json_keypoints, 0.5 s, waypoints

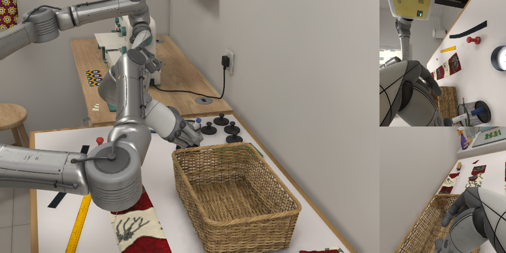R 693 -123 242, 78 22 -59, 18 -98 -12, 12, tips 16 30 122, 18 70 124, 7 47 80, -11 43 72. L 697 384 221, 50 -53 -69, 73 68 0, 27, tips 15 -21 122, 16 -81 123, 7 -47 80, -11 -43 71. Camera 342 -1185 820, 27 85 -45, 96 -28 4
{"right": {"points": [599.9, -149.5, 312.5, 690.5, -107.3, 244.2, 696.4, -138.9, 240.2], "thumb": [16.2, 29.7, 122.2], "index": [18.4, 69.7, 123.6], "middle": [6.5, 46.9, 80.0], "ring": [-10.9, 43.4, 71.5]}, "left": {"points": [637.3, 447.5, 303.5, 714.1, 399.8, 221.1, 679.6, 367.7, 221.1], "thumb": [14.8, -20.6, 122.0], "index": [16.5, -81.1, 123.5], "middle": [6.8, -46.7, 80.1], "ring": [-10.7, -43.4, 70.9]}}

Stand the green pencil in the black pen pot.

{"right": {"points": [604.6, 50.2, 248.6, 685.2, 69.7, 160.6, 685.8, 39.6, 159.6], "thumb": [16.4, 32.5, 121.9], "index": [17.4, 70.1, 123.8], "middle": [6.6, 46.8, 80.6], "ring": [-10.9, 43.4, 71.8]}, "left": {"points": [637.8, 447.0, 303.7, 714.3, 399.4, 221.0, 680.0, 367.4, 221.0], "thumb": [14.8, -21.1, 122.0], "index": [16.5, -81.2, 123.5], "middle": [6.8, -46.7, 80.2], "ring": [-10.7, -43.3, 70.2]}}
